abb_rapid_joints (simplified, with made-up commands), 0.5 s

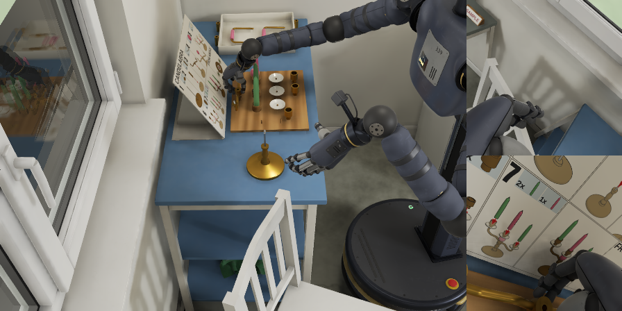R joints 40 39 -34 68 25 -77 40, 612 -439 65, -23 -5 -97, 84 -52 -17, 20, tips 15 29 124, 23 63 125, 6 64 125, -10 40 61, -21 40 55. L joints 44 47 -14 118 63 -90 102, 552 217 394, 25 -80 -55, -75 -52 42, 96, tips 15 12 123, 21 -106 124, 4 -106 125, -13 -107 122, -28 -104 102. Torso joints 769. Base. Camera 842 1123 1332, -9 -69 -72, -98 18 -6
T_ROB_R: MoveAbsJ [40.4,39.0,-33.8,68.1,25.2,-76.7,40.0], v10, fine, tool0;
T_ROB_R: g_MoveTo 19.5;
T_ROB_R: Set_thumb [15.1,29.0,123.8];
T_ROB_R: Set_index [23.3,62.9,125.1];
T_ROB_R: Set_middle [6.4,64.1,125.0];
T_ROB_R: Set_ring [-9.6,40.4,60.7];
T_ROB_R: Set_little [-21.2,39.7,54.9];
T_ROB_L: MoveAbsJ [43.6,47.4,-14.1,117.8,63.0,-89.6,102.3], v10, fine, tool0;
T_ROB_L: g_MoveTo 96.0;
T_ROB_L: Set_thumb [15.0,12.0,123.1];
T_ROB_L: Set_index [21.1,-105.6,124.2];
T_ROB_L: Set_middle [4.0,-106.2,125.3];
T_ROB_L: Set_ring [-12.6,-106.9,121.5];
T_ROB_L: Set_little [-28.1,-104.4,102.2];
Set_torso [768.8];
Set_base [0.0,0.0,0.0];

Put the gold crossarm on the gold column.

T_ROB_R: MoveAbsJ [46.8,29.9,-36.7,72.1,20.1,-88.9,46.0], v300, fine, tool0;
T_ROB_R: g_MoveTo 3.8;
T_ROB_R: Set_thumb [16.1,44.1,119.3];
T_ROB_R: Set_index [22.4,54.6,122.3];
T_ROB_R: Set_middle [5.8,55.7,121.1];
T_ROB_R: Set_ring [-9.6,41.4,57.1];
T_ROB_R: Set_little [-21.5,41.6,50.9];
T_ROB_L: MoveAbsJ [43.5,47.5,-14.0,118.0,63.0,-89.6,102.3], v10, fine, tool0;
